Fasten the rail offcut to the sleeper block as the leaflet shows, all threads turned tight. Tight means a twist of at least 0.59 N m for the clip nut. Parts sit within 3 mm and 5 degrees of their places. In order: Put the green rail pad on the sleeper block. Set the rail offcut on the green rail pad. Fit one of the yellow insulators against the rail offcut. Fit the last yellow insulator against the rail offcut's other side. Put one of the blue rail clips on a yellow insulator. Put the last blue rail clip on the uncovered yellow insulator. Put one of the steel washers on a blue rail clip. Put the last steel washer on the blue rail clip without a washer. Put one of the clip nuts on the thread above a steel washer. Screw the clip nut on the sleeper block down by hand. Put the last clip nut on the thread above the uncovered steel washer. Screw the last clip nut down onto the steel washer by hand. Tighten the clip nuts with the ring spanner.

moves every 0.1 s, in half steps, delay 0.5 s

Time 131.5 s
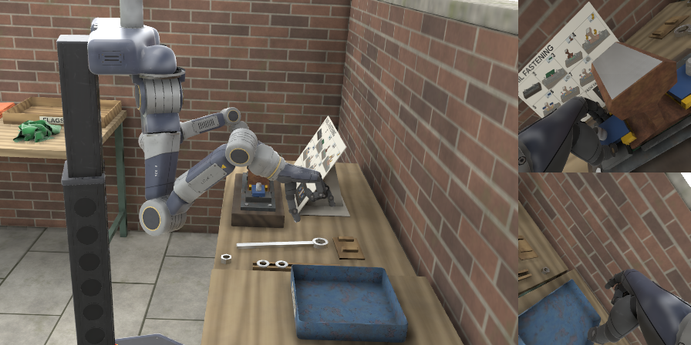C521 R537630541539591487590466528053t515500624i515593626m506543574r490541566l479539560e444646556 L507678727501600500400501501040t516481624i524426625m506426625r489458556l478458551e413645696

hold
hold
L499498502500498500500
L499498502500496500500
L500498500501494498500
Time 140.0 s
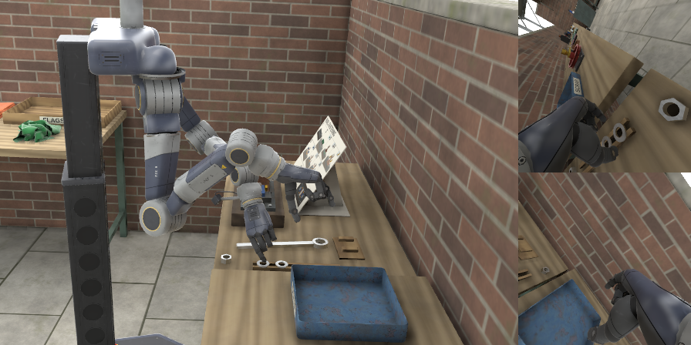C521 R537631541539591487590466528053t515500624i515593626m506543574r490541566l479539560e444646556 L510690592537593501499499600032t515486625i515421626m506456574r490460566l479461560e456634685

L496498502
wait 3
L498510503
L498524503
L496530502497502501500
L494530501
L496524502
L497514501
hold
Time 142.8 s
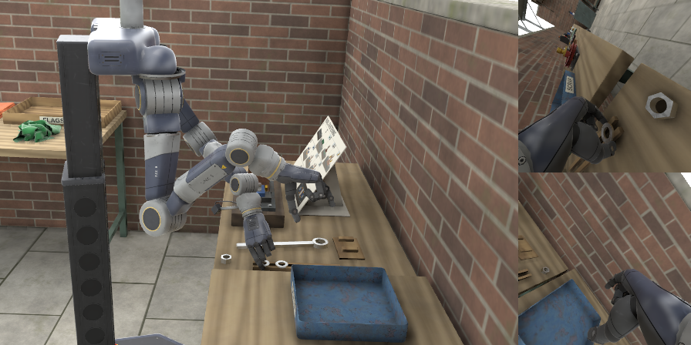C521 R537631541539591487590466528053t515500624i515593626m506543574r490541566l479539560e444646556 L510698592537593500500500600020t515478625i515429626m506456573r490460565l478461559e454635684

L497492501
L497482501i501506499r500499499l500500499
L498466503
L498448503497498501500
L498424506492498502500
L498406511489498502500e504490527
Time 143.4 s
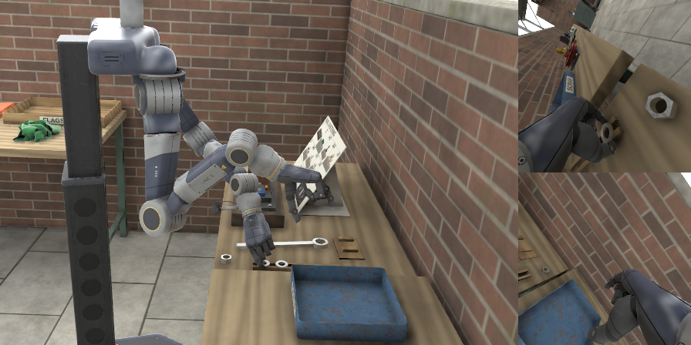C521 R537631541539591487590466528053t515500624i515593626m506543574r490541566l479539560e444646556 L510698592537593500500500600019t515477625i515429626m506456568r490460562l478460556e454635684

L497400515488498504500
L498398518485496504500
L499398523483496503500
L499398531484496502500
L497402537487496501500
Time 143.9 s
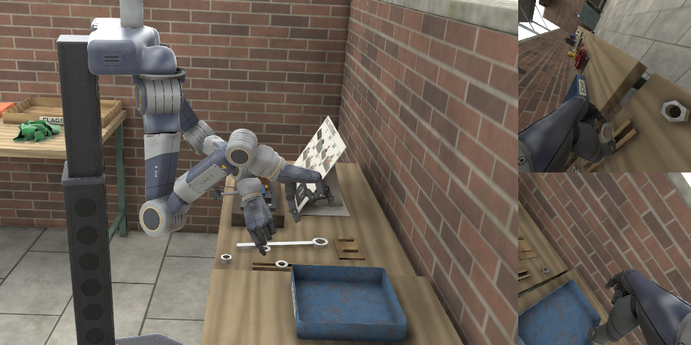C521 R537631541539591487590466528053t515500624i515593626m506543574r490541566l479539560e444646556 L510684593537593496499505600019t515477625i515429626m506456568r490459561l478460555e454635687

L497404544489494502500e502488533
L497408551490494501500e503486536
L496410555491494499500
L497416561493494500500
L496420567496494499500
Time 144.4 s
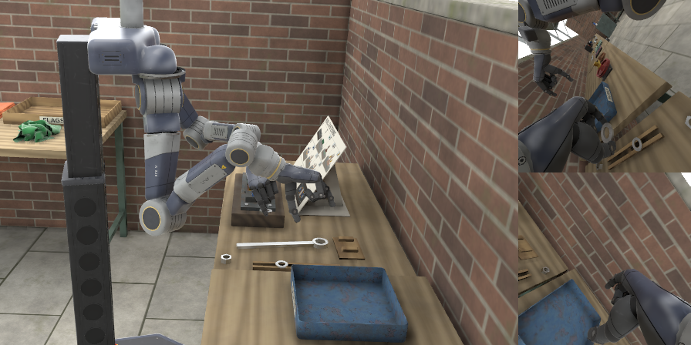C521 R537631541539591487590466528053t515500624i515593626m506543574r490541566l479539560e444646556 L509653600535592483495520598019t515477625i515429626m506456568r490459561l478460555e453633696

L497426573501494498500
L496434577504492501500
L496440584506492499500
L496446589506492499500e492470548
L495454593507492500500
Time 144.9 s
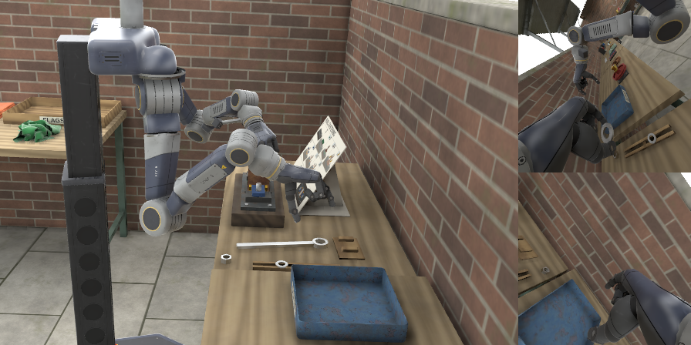C521 R537631541539591487590466528053t515500624i515593626m506543574r490541566l479539560e444646556 L509631614536591478490527596019t515477625i515429626m506456568r490459561l478460555e453630704

L496462596508492498500
L496472599508490498500
L496480599510490499500
L497486601510492499500
L497494601509492501500e462490532
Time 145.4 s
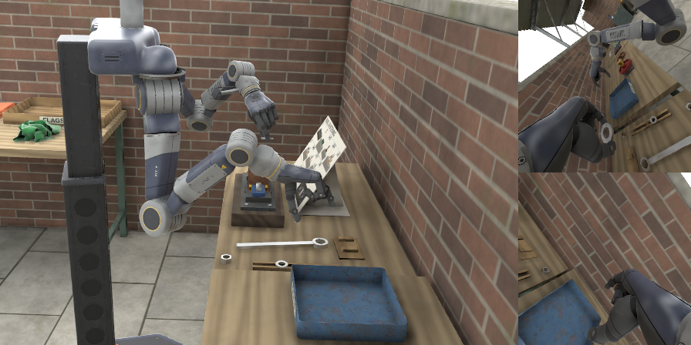C521 R537630541539591487590466528053t515500624i515593626m506543574r490541566l479539560e444646556 L509614637538591484483524596019t515477625i515429626m506456568r490459561l478460555e452623715

L497504601511490502500e457494529
L497512601512490501500e457500521
L496520599510490499500e457506514
L496528596509490501500e456510509
L497538594509492504500e459510504
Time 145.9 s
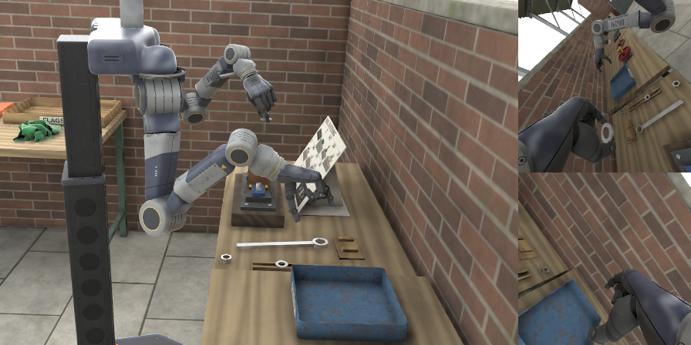C521 R537630541539591487590466528053t515500624i515593626m506543574r490541566l479539560e444646556 L508608665540591495475516595019t515477625i515429626m506456568r490459561l478460555e443619725

L497546590508492506500e464512500
L498552585506492506500e466514497
L498560578504492508500e470514494
L499568574502492508500e476514493
L499574567499492509500e480516491
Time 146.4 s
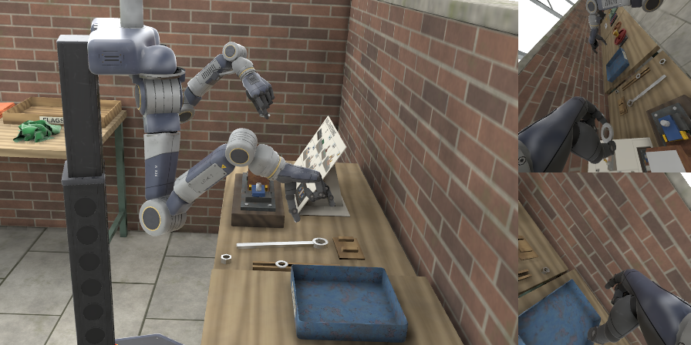C521 R537630541539591487590466528053t515500624i515593626m506543574r490541566l479539560e444646556 L508613693539592507466508594019t515477625i515429626m506456568r490459561l478460555e431620730

L499582559498492511500e485514487
L498588549497492512500e490514486
L500592539497492512500e495514487
L500594529495492511500
L499588519495494511500
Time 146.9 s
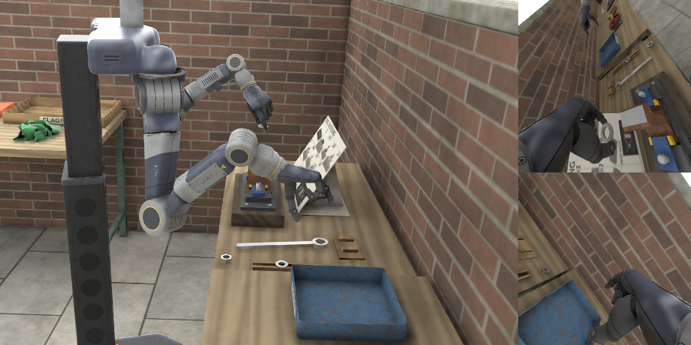C521 R537631541539591487590466528053t515500624i515593626m506543574r490541566l479539560e444646556 L507631716532594512459502591019t515477625i515429626m506456568r490459561l478460555e422624729

L499578512495494511500
L500552507497496508500
L499528502
L498512499500498500500
hold
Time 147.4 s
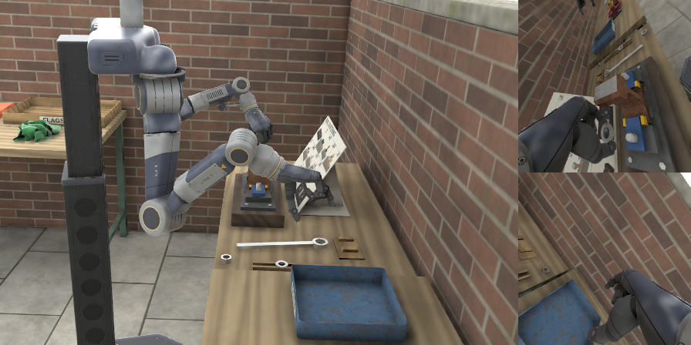C521 R537630541539591487590466528053t515500624i515593626m506543574r490541566l479539560e444646556 L507659728519598509452501588019t515477625i515429626m506456568r490459561l478460555e419629724

L497498501500500500500
hold
L498498499
hold
hold
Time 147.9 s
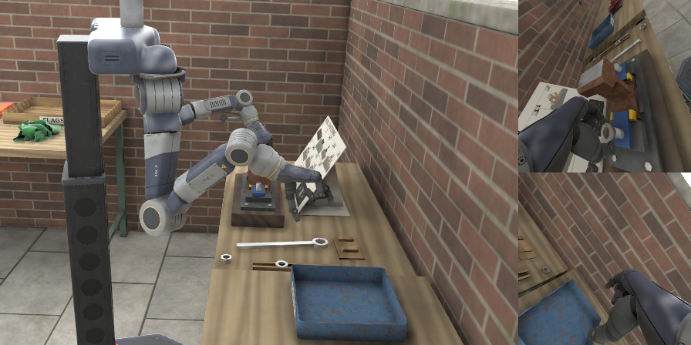C521 R537630541539591487590466528053t515500624i515593626m506543574r490541566l479539560e444646556 L507668729515599508450501586019t515477625i515429626m506456568r490459561l478460555e420630723

hold
hold
L499498497
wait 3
L494500498
L492502497
L494508498
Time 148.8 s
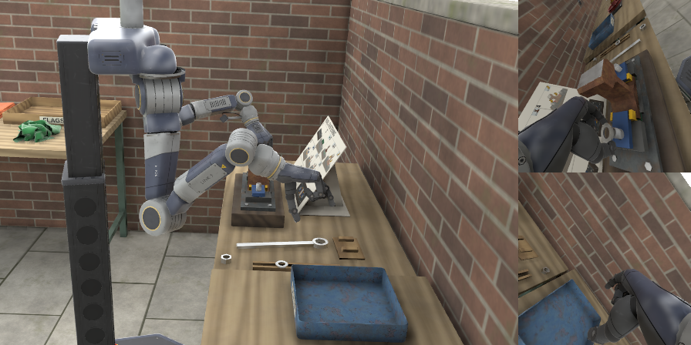C521 R537630541539591487590466528053t515500624i515593626m506543574r490541566l479539560e444646556 L507667729515599508450501587019t515477625i515429626m506456568r490459561l478460555e420630723

L497512498
L497512498
L497508498
L495504497502498497500
L492502497503498492500
L492504497507500486500
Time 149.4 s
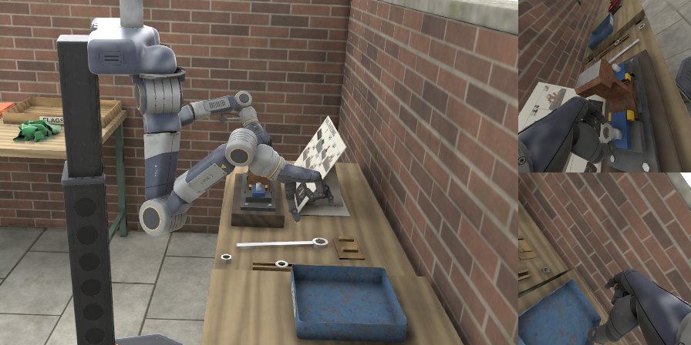C521 R537630541539591487590466528053t515500624i515593626m506543574r490541566l479539560e444646556 L506669729515599508450501587019t515477625i515429626m506456568r490459561l478460555e419631722

L493506496513500477500
L495508497513500477500e469522467
L497512498510500485500
L498516499506500492500
L498516499
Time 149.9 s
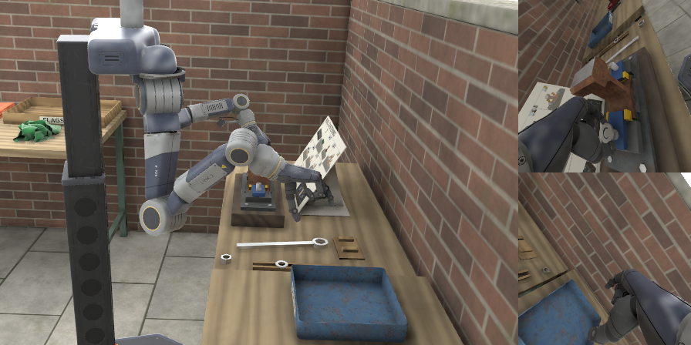C521 R537630541539591487590466528053t515500624i515593626m506543574r490541566l479539560e444646556 L506671729519598510449501586019t515477625i515429626m506456568r490459561l478460555e417633720

L498510499
hold
hold
Lt501496499i500504499
Lt500499500i500501500
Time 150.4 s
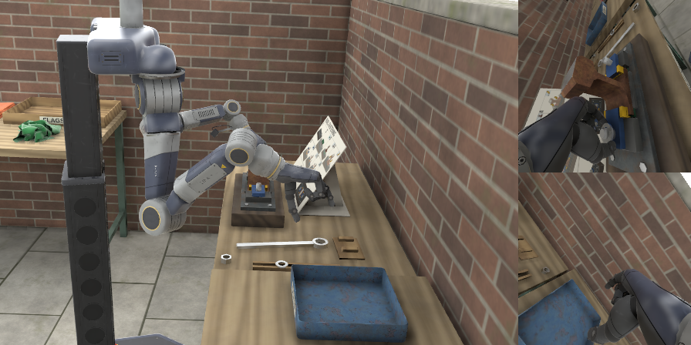C521 R537630541539591487590466528053t515500624i515593626m506543574r490541566l479539560e444646556 L505674728533593518450501586019t515477625i515430626m506456568r490459561l478460555e411638712

Lt500501500i500499500
Lt500502500i500498500
Lt500503500i500496500
Lt500504500i500495500
Lt501508500i500492500m500500503r500500502l500500502
Li500493500m500500504r500501503
Lt501503500i500494500m500500504
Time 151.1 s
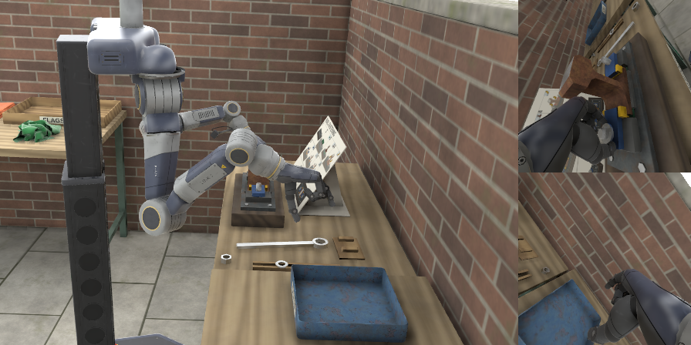C521 R537630541539591487590466528053t515500624i515593626m506543574r490541566l479539560e444646556 L505675728533593518450501586021t514478624i515429626m506456568r490459561l478460555e411638712

Lm500500503r500501503l500500502
Li501497500
Li501498500
Li501499500m500500501r500500501l501501501
Ll501501501
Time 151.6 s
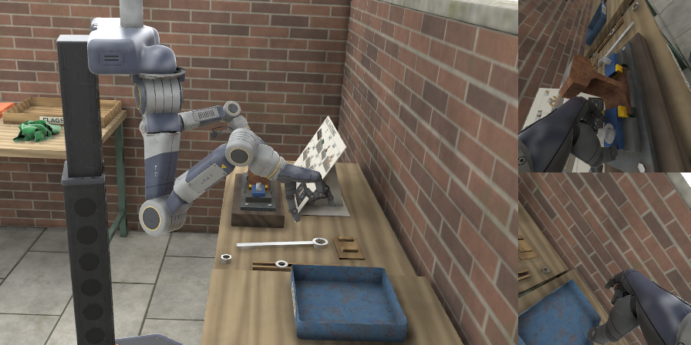C521 R537630541539591487590466528053t515500624i515593626m506543574r490541566l479539560e444646556 L505675728533593518450501586032t514486624i515421625m506456571r490459563l478460557e411639712

Li500501500
R498498503500498500500t500504500i500497500 L498498499
R493494517498492503500t500512500i500489500 L498492499i500502500
R488488535496484507500t500512500i500489500 L500480500
R482494565494472508500t500502500i500501500 L502458501500498500500i500502500
R476508590494460508500t501510499i501490499m500500499r500500499l500500499 L505440503498494499500
R472528599493456507500t500502500i500496500m500500501r500499500 L511432505497486498500
R473544597493454507500t500503500m500500501 L520428509496478495500
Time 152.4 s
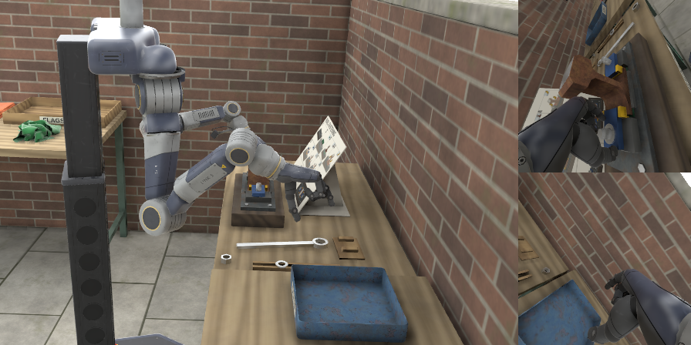C521 R537630542538591487589467530049t515503624i515591626m506543574r490541566l479539560e444646556 L505675728533593518450501586033t515485624i515420625m506456574r490460566l479461559e411639712

R475560591494454508500i500501500r500500501 L532428514494472494500
R476572583494454508500l500500501 L541428518492468494500e521480529
R481582571494454506500m500500499 L548432522491466492500e526476532
R483590561494454506500 L551434527491466492500
R485598550492454509500 L551434532493466493500
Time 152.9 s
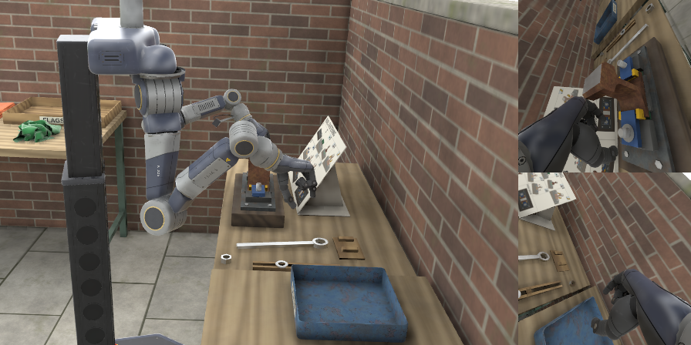C521 R531635566535594494574477563032t515514624i515579626m506543575r490540566l479539559e443647559 L509659730532593519441504581031t515485624i515422625m506456574r490460566l479461559e413636716

R489604541491454513500 L543436536493466493500
R493604532491456520500 L518442538493466493500
R495602521490458525500e543492433 L486450539494466491500
R498590511492462526500 L447464532494466491500
R499574504495470525500 L422478520493466493500
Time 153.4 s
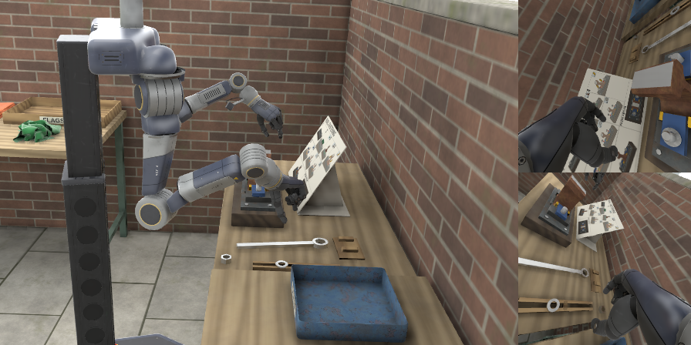C521 R526656585530596501545485588032t515514624i515579625m506543574r490540566l479539560e438648570 L521642736532592522421513560031t515485624i515422625m506456574r490460566l479461559e419631722

R501548503498480518500 L412490513493464493500
R500526500499488509500 L408498511493466493500
R498512499499494504500 L408502508493466493500
R498504499 L407502505493466493500
L410506509493466493500e471532425
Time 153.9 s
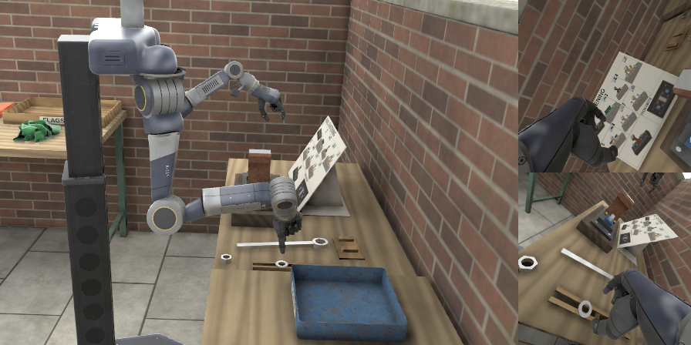C521 R524684592507600501508499600032t515514624i515579625m506543574r490540566l479539560e446647558 L518629746530592525407522531031t515485624i515422625m506456574r490460566l479461559e420629725

L415508512494468494500
L436508512496476495500
L459506511497484498500
L479504505
L491500503500498500500
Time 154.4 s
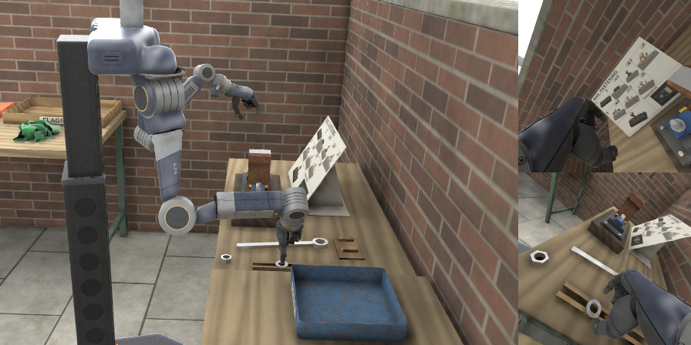C521 R524689592500600500500500600032t515514624i515579625m506543574r490540566l479539560e453644553 L490629750528591529405532493031t515485624i515422625m506456574r490460566l479461559e406643703

hold
hold
hold
hold
hold
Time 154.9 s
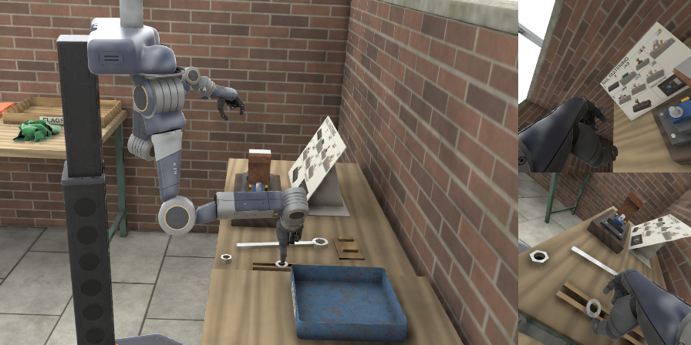C521 R524689592500600500500500600032t515514624i515579625m506543574r490540566l479539560e453644553 L480630752527591531408534480031t515485624i515422625m506456574r490460566l479461559e405645693

R499500497
hold
R499500497
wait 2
R498510499
R498524499
R497532501
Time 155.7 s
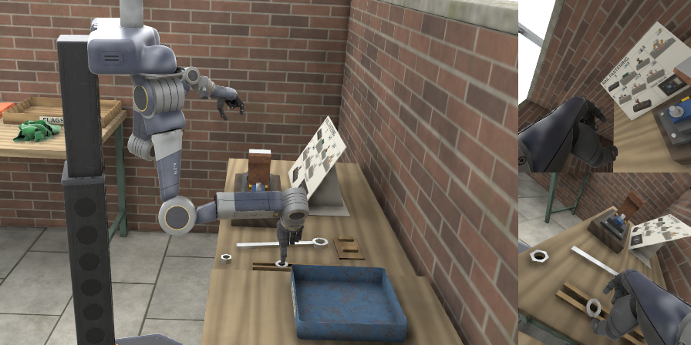C521 R524690592500600500500500600032t515514624i515579625m506543574r490540566l479539560e453644553 L480630752527591531408534480031t515485624i515422625m506456574r490460566l479461559e405645693

R497534501
R498526499
R498514499
hold
hold
hold
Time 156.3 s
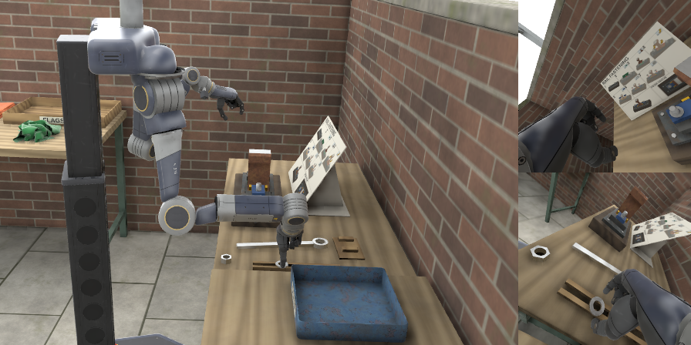C521 R524695592500600500500500600032t515514624i515579625m506543574r490540566l479539560e453644553 L480630752527591531408534480031t515485624i515422625m506456574r490460566l479461559e405645693

Rt500505500i500495500
hold
Ri500495500
Rt500504500i500495500
Rt500504500i500495500
Rt500504500i500495500
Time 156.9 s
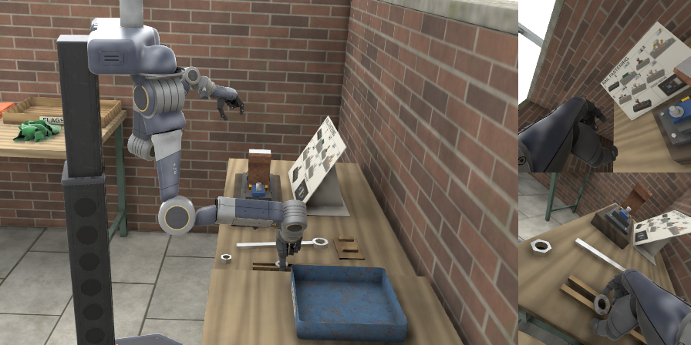C521 R524698592500600500500500600030t515515624i515578625m506543574r490540566l479539560e453644554 L480630752527591531408534480031t515485624i515422625m506456574r490460566l479461559e405645693

Rt500504500i500495500
Rt500502499i500497499r500500499l500500499
Rt500504499i500496499m500500498r500500497l500501498
Rt500506499i500495499m500500497l501500497
Rm500500497r500500497l501500497
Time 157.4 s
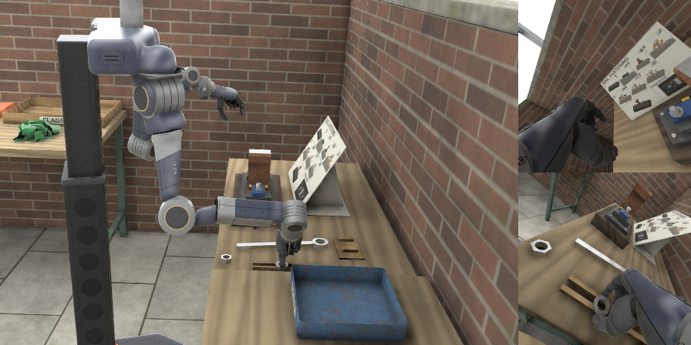C521 R524698592500600500500500600020t515522625i515571626m506543574r490540566l479539560e453644554 L480630752527591531408534480031t515485624i515422625m506456574r490460566l479461559e405645693

Rm500500497r500500497l500500498
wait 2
R498494499t500504499m500500499r500501499l500501499
R498484499
R498466499
R499448502501502496500
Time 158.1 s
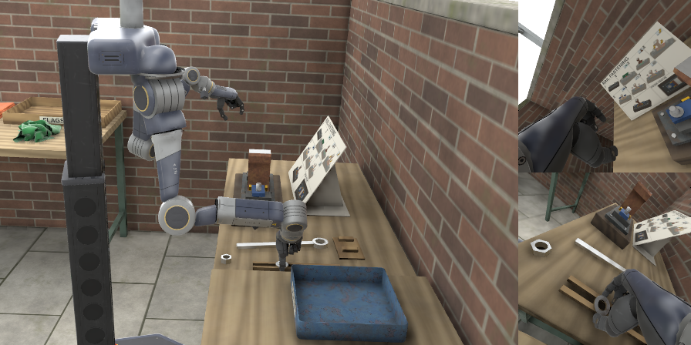C521 R524698592500600500500500600019t515523624i515571625m506543570r490540562l479539556e453644554 L480630752527591531408534480031t515485624i515422625m506456574r490460566l479461559e405645693

R494426508505502486500
R489408517508502477500
R487400530511504469500e457512531
R485402543512504467500
R484410557515504471500
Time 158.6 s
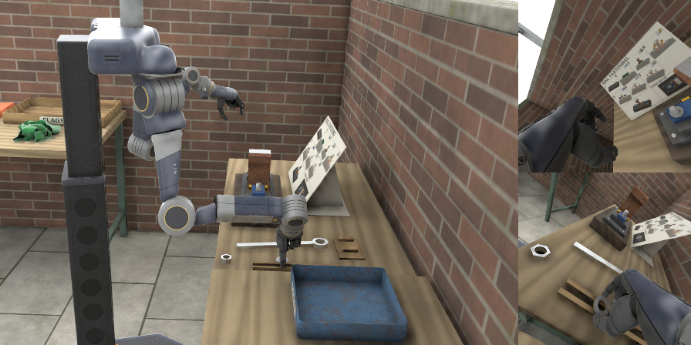C521 R524693592501600500500500600020t515522624i515570625m506543569r490541561l478540555e453644554 L480630752527591531408534480031t515485624i515422625m506456574r490460566l479461559e405645693

R480420569518504476500
R481434581516502487500
R481444589515502496500
R480456595515502503500
R479466599514502505500
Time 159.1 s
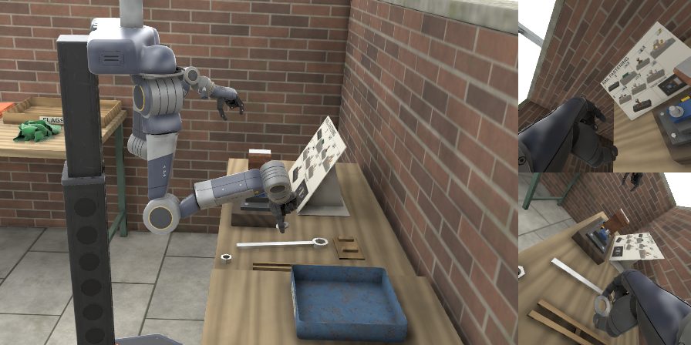C521 R522667600526596509502490599020t515522624i515570625m506543569r490541561l478540555e443647561 L480630752527591531408534480031t515485624i515422625m506456574r490460566l479461559e405646693

R480476602513502506500
R480486605513502506500
R479496606510502509500e561490478
R479506606507502514500
R483516604499502523500
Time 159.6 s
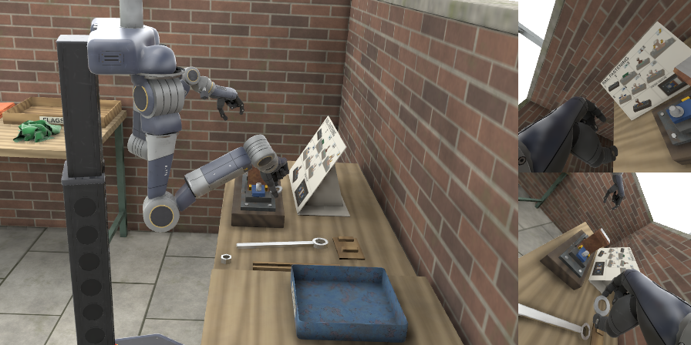C521 R518651625533592521504476597020t515522624i515570625m506543569r490541561l478540555e441648566 L480630752527591531408534480031t515485624i515422625m506456574r490460566l479461559e405645694

R486526604490500532500
R491538600482500538500
R492550591478502540500
R493554568479502539500
R495552543480502533500
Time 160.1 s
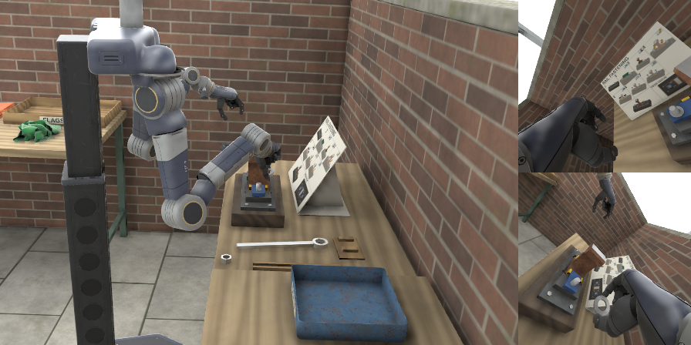C521 R511650658520594527510471595020t515522624i515570625m506543569r490541561l478540555e463643561 L480630752527591531408534480031t515485624i515422625m506456574r490460566l479461559e405646693

R500538522485502522500
R500520507492500512500
R501510498
hold
R499500497500502500500
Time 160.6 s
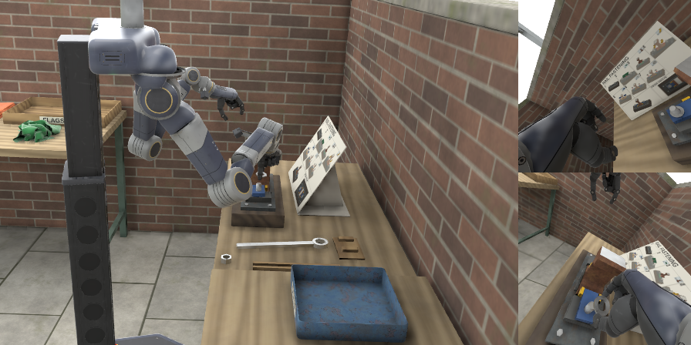C521 R508662678488599510517492598020t515522624i515570625m506543569r490541561l478540555e485633575 L480630753527591531408534480031t515485624i515422625m506456574r490460566l479461559e405646693

hold
hold
hold
hold
hold
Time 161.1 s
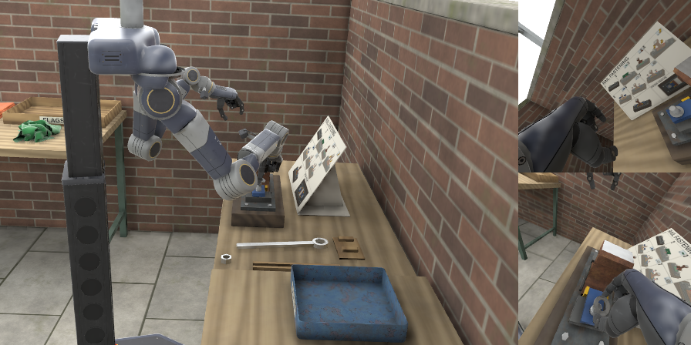C521 R508667680480598504517499599020t515522624i515570625m506543569r490541561l478540555e488630581 L480630752527591531408534480031t515485624i515422625m506456574r490460566l479461559e405646693

hold
R499498497
Rt499505500i501494499
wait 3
R498504496502500501500
R497510493
R497512493
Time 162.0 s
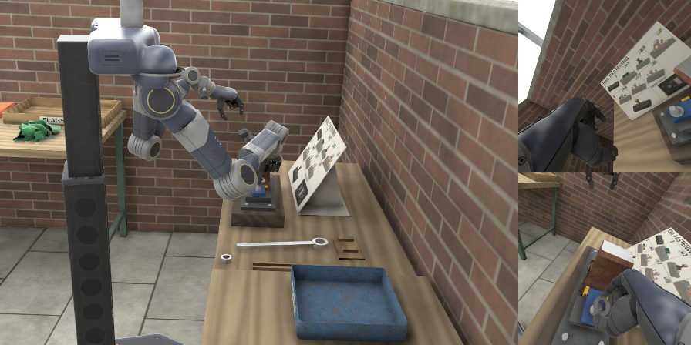C521 R508667680480598504518500598020t515522624i515570625m506543569r490541561l478540555e488630581 L480630753527591531408534480031t515485624i515422625m506456574r490460566l479461559e405646693

R498510496502498501500
R497508498
R494506498501500498500
R491504499499500494500
R491502499498500489500
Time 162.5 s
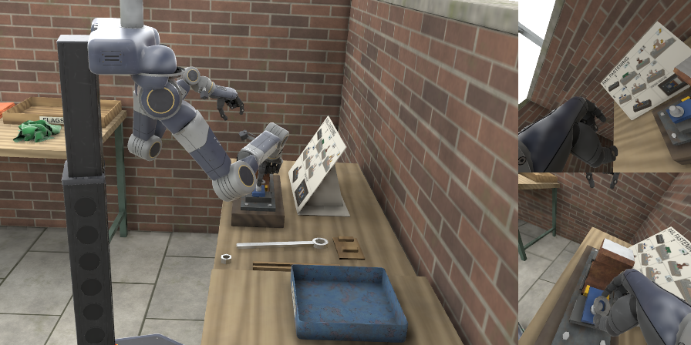C521 R507668680479598505518499598020t514522625i515570625m506543569r490541561l478540555e487631580 L480630753527591531408534480031t515485624i515422625m506456574r490460566l479461559e405646693

R491502499496500481500t501505499i500495499
R494502498495500475500
R497508498497500479500
R497512498498500484500e496502495
R498514499e499500497
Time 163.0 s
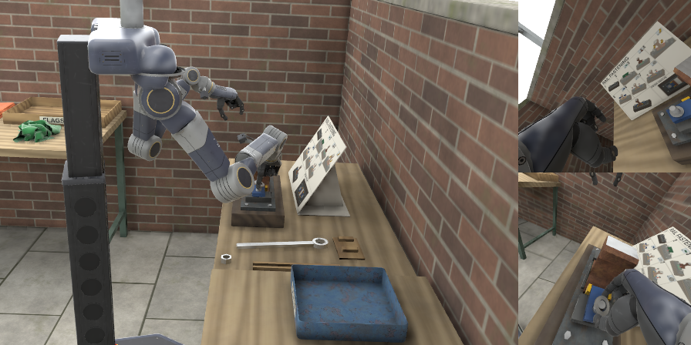C521 R507670680482598505517499599019t514522625i515570625m506543569r490541561l478540555e486632580 L480630753527591531408534480031t515485624i515422625m506456574r490460566l479461559e405646693

R499512497e498502499
R498508496e498502499
R499502497
hold
hold
